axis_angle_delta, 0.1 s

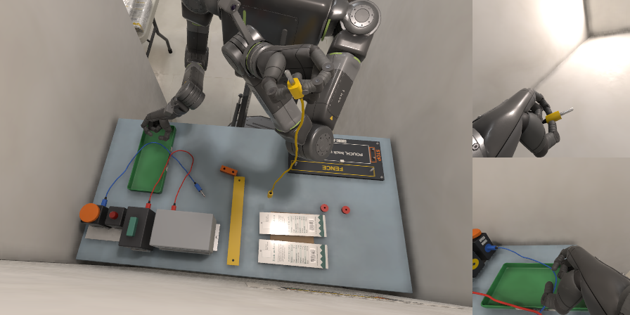R 363 -302 107, 60 -3 -80, -5 -100 0, 13, tips 17 27 107, 17 67 108, 7 43 74, -10 40 66, -22 40 59. L 450 135 666, 95 23 22, 31 -85 -42, 3, tips 18 -34 106, 18 -58 108, 6 -45 62, -10 -43 56, -22 -42 51. Base. Camera 682 132 971, -37 -14 -92, -34 94 -1

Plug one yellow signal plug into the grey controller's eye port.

right position: 0.0 0.0 0.0; gripper: 1.3; thumb: -0.1 0.0 0.0; index: 0.0 0.0 0.0; middle: 0.0 0.0 -0.1; ring: 0.0 0.0 0.0; little: 0.1 0.0 -0.1
left position: 0.0 0.1 0.0; gripper: 0.0; thumb: 0.1 -0.8 -0.3; index: 0.1 0.9 -0.5; middle: 0.0 0.1 0.1; ring: 0.0 0.0 0.0; little: 0.0 0.0 0.0
base: 0.0 0.0 0.0
